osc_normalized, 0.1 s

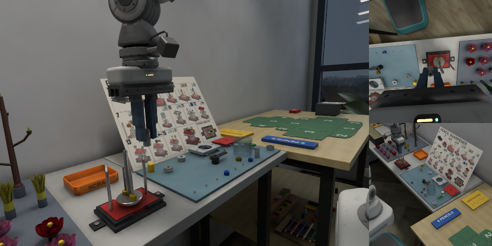R 478 175 152, 0 -1 -100, 18 98 -1, 14. Camera 184 458 245, 57 -80 -19, -82 -58 -5

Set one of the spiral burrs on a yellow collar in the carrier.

[0.024, 0.055, -0.030, 0.000, 0.000, 0.000, 1.00]
